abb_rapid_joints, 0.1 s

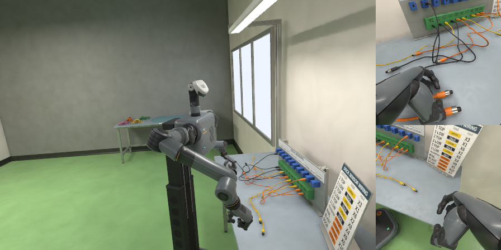R joints 15 106 -39 106 123 -47 -16, 424 -451 194, -38 17 -91, 89 34 -31, 12, tips 18 26 107, 26 66 109, 6 44 75, -13 40 67. L joints -52 9 39 110 75 -67 -30, 99 475 3, -2 -45 -89, -93 -32 19, 12, tips 17 -26 107, 26 -66 109, 6 -43 75, -13 -40 67. Torso joints 810. Base. Camera 686 -1325 849, -46 86 -22, 89 45 -9
T_ROB_R: MoveAbsJ [14.6,106.1,-39.1,106.3,123.3,-47.1,-15.7], vmax, fine, tool0;
T_ROB_R: g_MoveTo 12.2;
T_ROB_R: Set_thumb [17.6,26.3,107.5];
T_ROB_R: Set_index [25.7,66.3,108.6];
T_ROB_R: Set_middle [5.6,43.6,75.1];
T_ROB_R: Set_ring [-13.1,40.4,66.9];
T_ROB_L: MoveAbsJ [-52.0,8.8,39.3,110.0,74.8,-66.5,-29.7], vmax, fine, tool0;
T_ROB_L: g_MoveTo 12.2;
T_ROB_L: Set_thumb [17.3,-26.1,107.3];
T_ROB_L: Set_index [25.7,-66.3,108.7];
T_ROB_L: Set_middle [5.6,-43.4,74.9];
T_ROB_L: Set_ring [-13.1,-40.3,67.0];
Set_torso [810.0];
Set_base [0.0,0.0,0.0];

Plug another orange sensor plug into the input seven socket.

T_ROB_R: MoveAbsJ [14.6,106.1,-39.1,106.5,123.3,-47.1,-15.6], vmax, fine, tool0;
T_ROB_R: g_MoveTo 12.5;
T_ROB_R: Set_thumb [17.5,26.3,107.4];
T_ROB_R: Set_index [25.7,66.7,108.5];
T_ROB_R: Set_middle [5.6,43.7,74.3];
T_ROB_R: Set_ring [-13.1,40.4,67.6];
T_ROB_L: MoveAbsJ [-51.3,9.0,38.9,108.7,74.8,-66.2,-30.7], vmax, fine, tool0;
T_ROB_L: g_MoveTo 12.3;
T_ROB_L: Set_thumb [17.2,-26.1,107.2];
T_ROB_L: Set_index [25.6,-67.0,108.8];
T_ROB_L: Set_middle [5.6,-43.5,74.1];
T_ROB_L: Set_ring [-13.1,-40.3,66.9];
